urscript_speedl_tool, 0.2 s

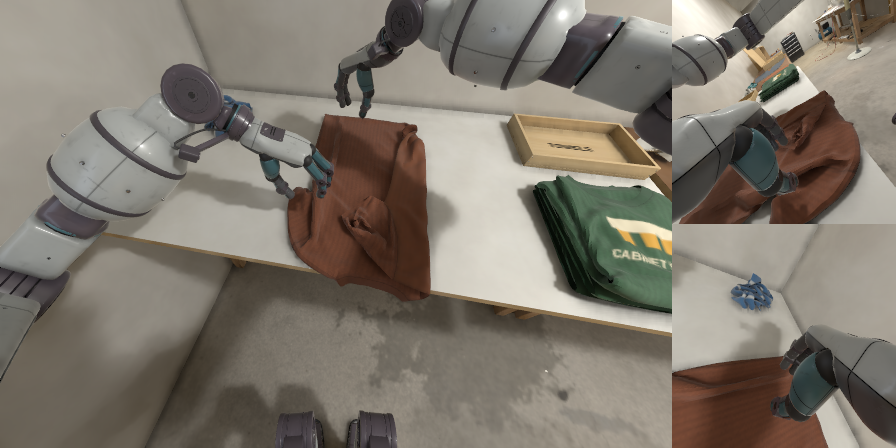R 50 351 663, -2 100 3, -67 -4 74, 53, tips 21 21 153, 30 95 155, 6 95 155. L -72 383 360, 20 98 0, -98 20 5, 52, tips 22 -22 154, 30 -94 154, 5 -94 155. Base. Head 0 55. Camera 492, 0 82 57, 100 0 0

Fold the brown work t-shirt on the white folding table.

speedl(in_tool([0.020, 0.155, 0.067, 0.02, 0.03, -0.33]), a=5) # right
rq_move(141) # right
set_thumb([0.000, 0.000, 0.000]) # right
set_index([0.000, 0.000, 0.000]) # right
set_middle([0.000, 0.000, 0.000]) # right
speedl(in_tool([-0.055, 0.135, -0.027, -0.37, 0.03, 0.12]), a=5) # left
rq_move(143) # left
set_thumb([0.000, 0.000, 0.000]) # left
set_index([0.000, 0.000, 0.000]) # left
set_middle([0.000, 0.000, 0.000]) # left
set_base([0.000, 0.000, 0.00])
set_head([0.00, 0.00])
